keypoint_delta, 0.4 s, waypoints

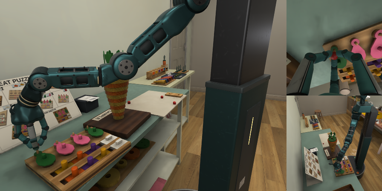R -392 342 545, 1 100 0, 100 -1 6, 12, tips 0 -15 152, 12 7 152, -12 7 152. Base. Camera 1185, -1 30 95, 100 3 0

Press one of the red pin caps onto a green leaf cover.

R501504502493500499502500499t500523486i470483477m530483477 B500500501
